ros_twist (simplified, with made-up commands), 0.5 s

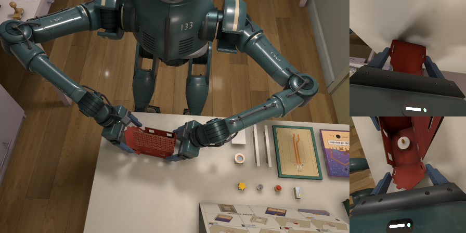R 431 -75 42, 5 54 -84, 100 -10 0, 92. L 444 64 45, -5 -58 -81, 100 -10 1, 91. Base. Camera 820 92 944, -48 -4 -88, -12 99 3

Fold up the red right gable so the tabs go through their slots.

right_twist: {linear: {x: 0.004, y: 0.049, z: 0.017}, angular: {x: 0.11, y: 0.00, z: 0.01}}
right_gripper: {position: 0.090}
left_twist: {linear: {x: 0.000, y: 0.000, z: 0.000}, angular: {x: 0.00, y: 0.00, z: 0.00}}
left_gripper: {position: 0.088}
cmd_vel: {linear: {x: 0.000, y: 0.000}, angular: {z: 0.000}}
